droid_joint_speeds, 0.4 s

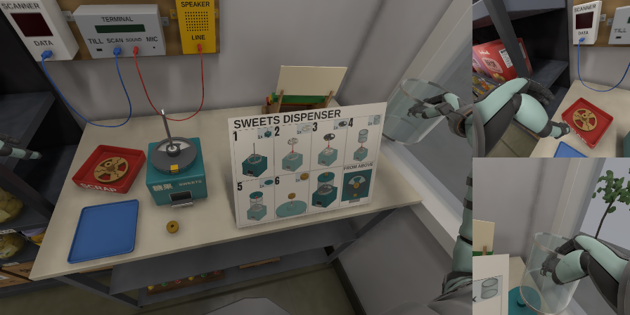R joints 1 42 52 117 62 -86 68, 402 -610 257, 65 4 -76, 48 -80 36, 0, tips 14 34 103, 18 45 105, 6 43 103. L joints 55 73 -29 132 84 -111 154, 500 238 279, 40 -41 -82, -70 -71 1, 46, tips 13 -10 105, 18 -68 105, 3 -69 105. Torso joints 244. Base. Head -19 42. Camera 136 -28 567, 61 -24 -75, -32 -95 4

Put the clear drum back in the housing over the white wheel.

[0.47, 0.60, -0.21, -0.46, 0.34, -0.23, 0.14, 1.00, 0.000, 0.000, 0.000, 0.000, 0.000, 0.000, 0.000, 0.000, 0.000, -0.02, -0.01, 0.00, 0.00, -0.02, 0.01, 0.00, 0.43, 0.000, 0.000, 0.000, 0.000, 0.000, 0.000, 0.000, 0.000, 0.000, 0.004, 0.000, 0.000, 0.000, 0.00, 0.00]
